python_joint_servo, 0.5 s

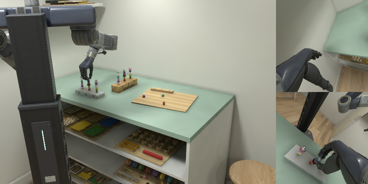R joints 24 73 -88 36 109 -99 -126, 527 -199 122, 0 0 -100, -73 68 0, 18, tips 15 30 124, 24 63 125, 7 63 125, -10 41 66, -22 39 59. L joints -44 40 52 112 -24 -98 -24, 496 182 246, 0 0 -100, -100 0 0, 96, tips 15 12 123, 21 -106 124, 4 -106 125, -13 -107 122, -28 -104 102. Torso joints 662. Base. Camera -1255 -245 683, 92 -15 -36, -17 -98 -2
right.servo_j([0.427, 1.274, -1.538, 0.624, 1.894, -1.724, -2.197])
right.gripper.move(0.018)
right.move_thumb(0.015, 0.030, 0.124)
right.move_index(0.024, 0.063, 0.125)
right.move_middle(0.007, 0.063, 0.125)
right.move_ring(-0.010, 0.041, 0.066)
right.move_little(-0.022, 0.039, 0.059)
left.servo_j([-0.763, 0.706, 0.912, 1.962, -0.419, -1.711, -0.419])
left.gripper.move(0.096)
left.move_thumb(0.015, 0.012, 0.123)
left.move_index(0.021, -0.106, 0.124)
left.move_middle(0.004, -0.106, 0.125)
left.move_ring(-0.013, -0.107, 0.122)
left.move_little(-0.028, -0.104, 0.102)
torso.move(0.662)
base.move(0.000, 0.000, 0.000)

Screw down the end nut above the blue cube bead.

right.servo_j([0.211, 1.325, -1.669, 0.447, 1.797, -1.897, -2.732])
right.gripper.move(0.000)
right.move_thumb(0.015, 0.037, 0.124)
right.move_index(0.024, 0.059, 0.126)
right.move_middle(0.007, 0.055, 0.125)
right.move_ring(-0.010, 0.040, 0.067)
right.move_little(-0.022, 0.039, 0.060)
left.servo_j([-0.764, 0.706, 0.912, 1.964, -0.419, -1.712, -0.419])
